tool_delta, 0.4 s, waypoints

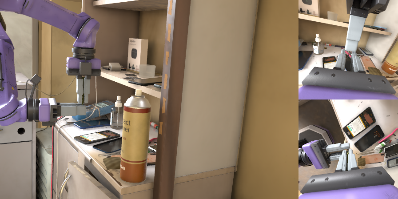R -189 200 958, 1 100 0, 94 0 35, 7. L -193 234 959, 94 0 34, 34 1 -94, 20. Camera 350, 1 19 98, 100 -7 0

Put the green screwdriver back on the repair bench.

R500500500500500500493 L500500500500500500480
